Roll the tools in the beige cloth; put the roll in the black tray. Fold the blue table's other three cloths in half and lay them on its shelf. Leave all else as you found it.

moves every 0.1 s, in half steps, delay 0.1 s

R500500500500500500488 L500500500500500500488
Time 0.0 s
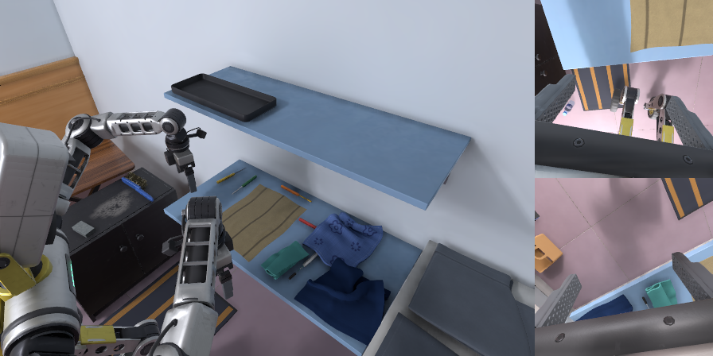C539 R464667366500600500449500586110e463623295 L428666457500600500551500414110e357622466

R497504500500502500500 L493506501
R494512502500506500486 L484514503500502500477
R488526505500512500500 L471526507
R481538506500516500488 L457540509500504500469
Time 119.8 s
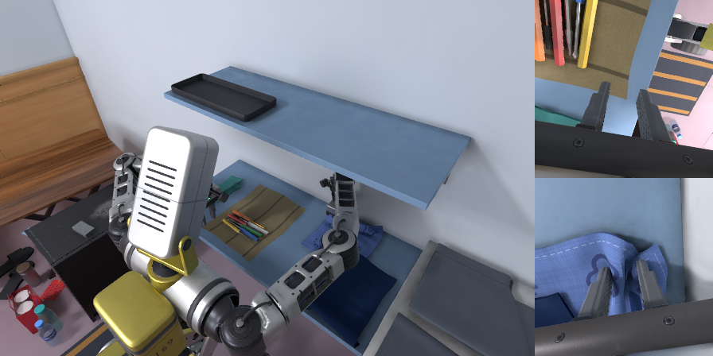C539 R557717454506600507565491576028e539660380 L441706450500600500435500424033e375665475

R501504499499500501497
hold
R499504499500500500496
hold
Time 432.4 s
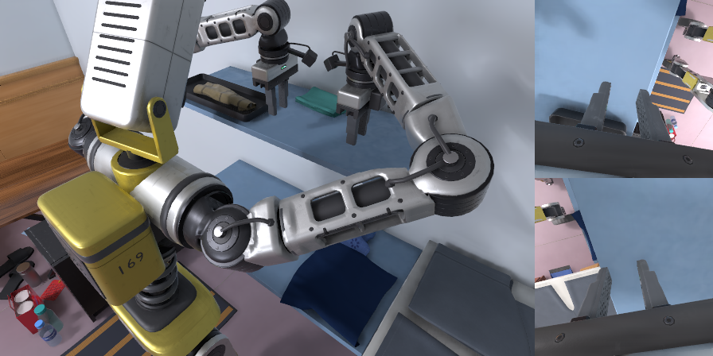C539 R544594402506600507564491576032e553564331 L503594437505600507435509424032e436559461

B498500510
B497500518
B496500525
R499500501 B495500532
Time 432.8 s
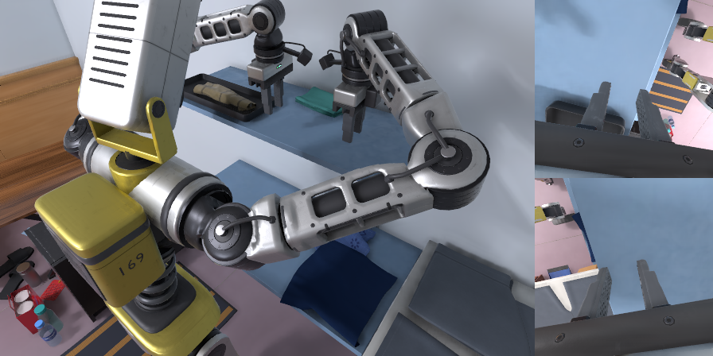C539 R541594405505600507561491578032e553564334 L499594439505600508438509422032e433559461

L499500501 B495500539
R499500501 B494500546
B493499551
B492499556
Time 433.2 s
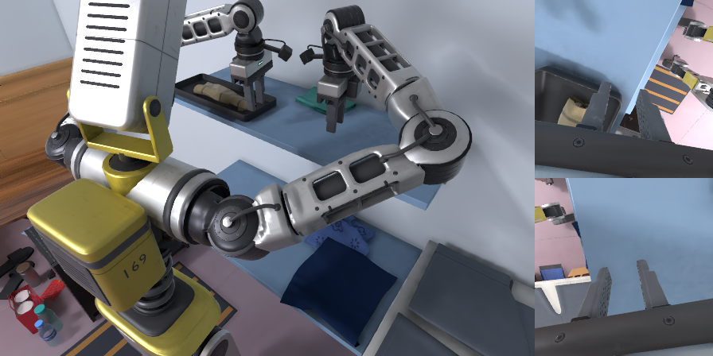C539 R533594417504600508551491586032e554564347 L487594445504600508449509414032e419559458

R500500500 L499500499 B491500562
B490500567
B490499571
B489499574
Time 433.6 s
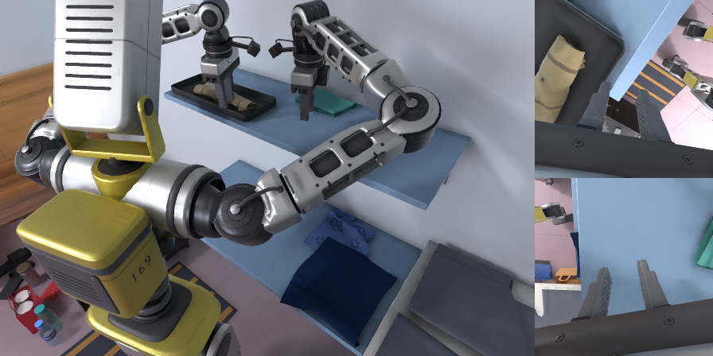C539 R517594432503600508533491594032e552564367 L466594450503600509467509406032e399559450

B489499576
B489499579
B489499581
B488499581
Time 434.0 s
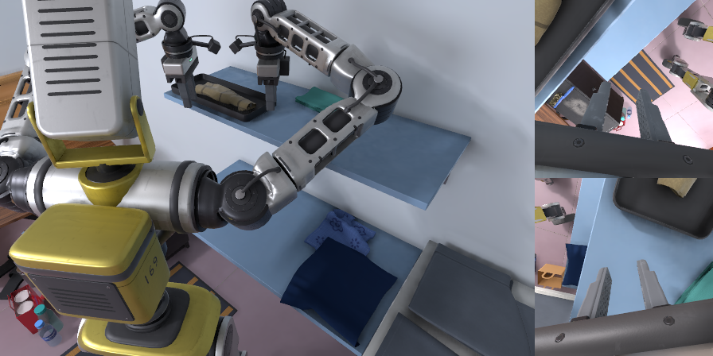C539 R495594446501600509510491599032e545564390 L441594451500600509490509401032e376559435

B488499581
B488500581
B489500580
B489499579
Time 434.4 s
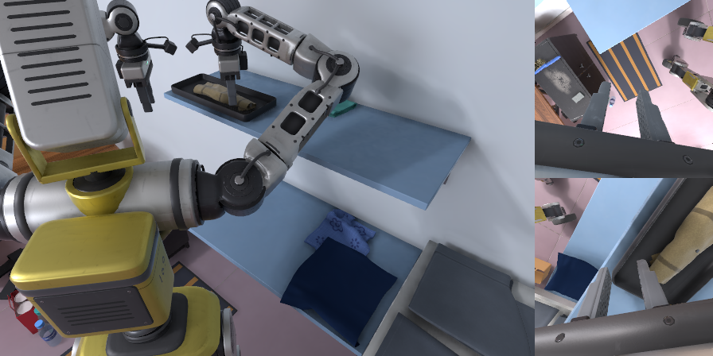C539 R469594454498600509484491598032e531564412 L416594445498600509515509402032e356559414

R500500500 L500500500 B489499576
B489499573
B490499569
B491499565
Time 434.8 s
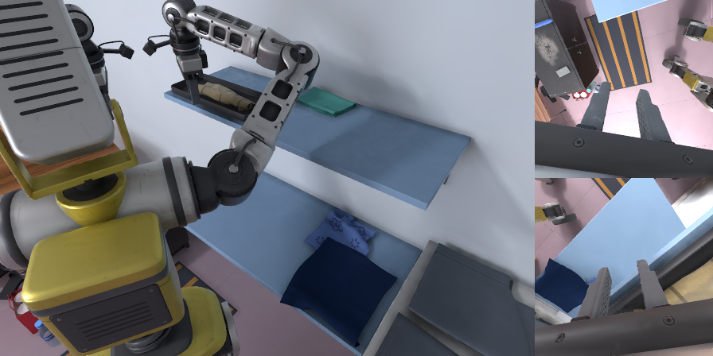C539 R444594455497600508462491592032e513564429 L394594434496600508538509408032e343559390

B492500560
B492500555
B493500549
B494500543
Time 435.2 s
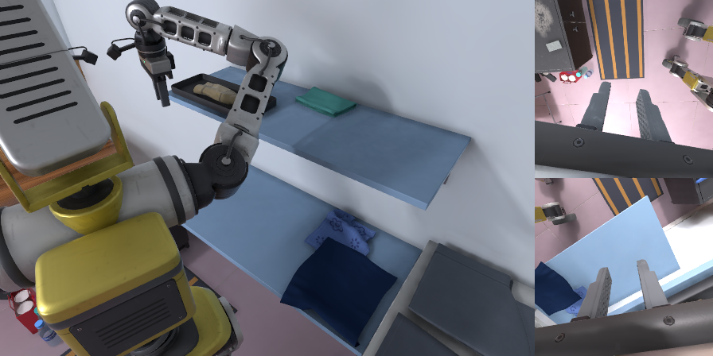C539 R424594452495600507446491584032e496564440 L379594423495600507554509416032e337559369

L501500501 B495500536
R501500501 L501500501 B495500529
B496500522
R503500500 B498500516
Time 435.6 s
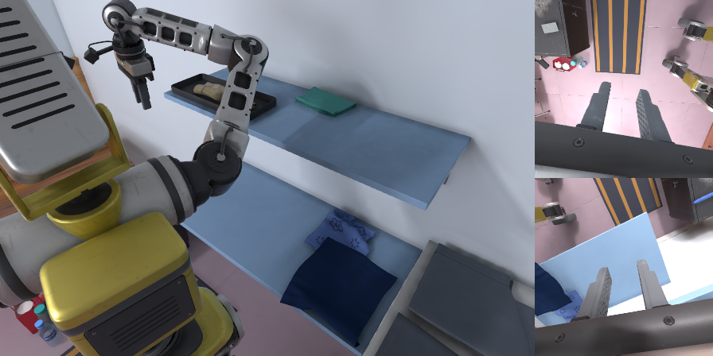C539 R413594449494600507437491577032e485564444 L371594415494600507562509422032e335559355

L501500501 B499500508
B500500501
B499500493
B498500486
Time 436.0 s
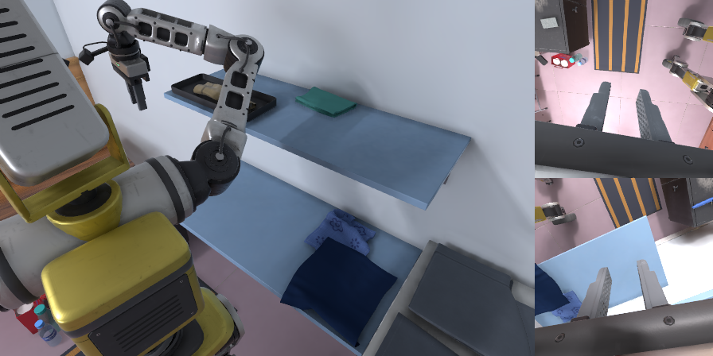C539 R412594448494600507436491576032e482564445 L370594413494600507564509424032e335559352

R503500500 B497500478
L503500500 B496500471
B495500464
L501500501 B494500458
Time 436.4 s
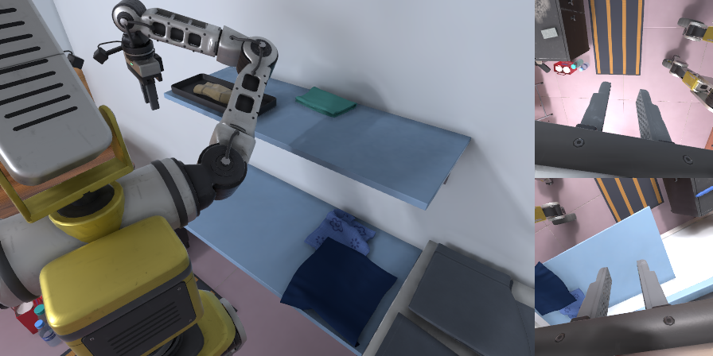C539 R422594448495600507442491581032e490564441 L378594417494600507558509419032e337559358

B493500452
R503500500 B492500446
B491500440
B490501435
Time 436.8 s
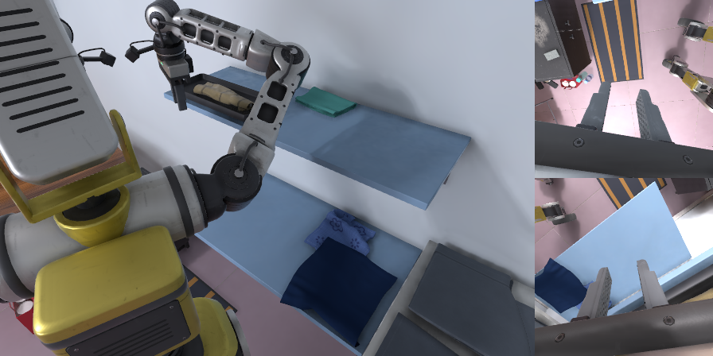C539 R442594446496600508455491589032e508564429 L393594422495600508544509411032e344559369

L501500499 B490501431
B490501428
B489501425
B489501422
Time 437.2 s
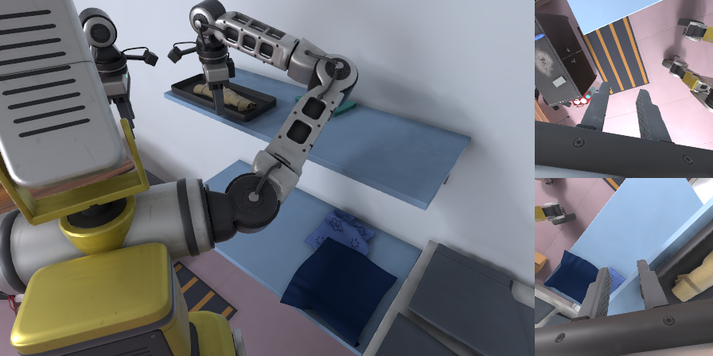C539 R469594438498600509476491597032e529564408 L416594425497600509524509403032e356559384

L501498499 B489501420
B488501419
B488500418
B488500418
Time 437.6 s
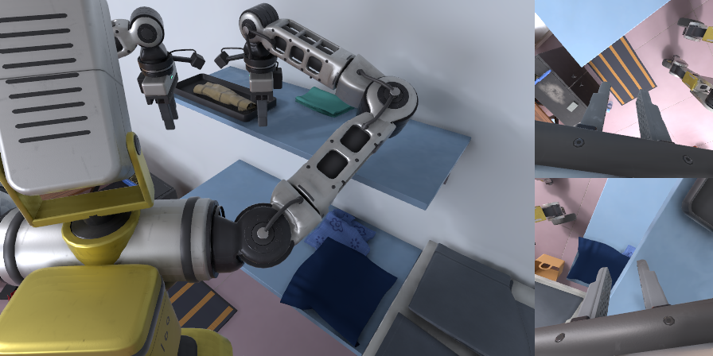C539 R496594422500600509500491600032e547564378 L442594422499600509499509400032e373559397

B488501420
B489501421
B489501423
B489501426
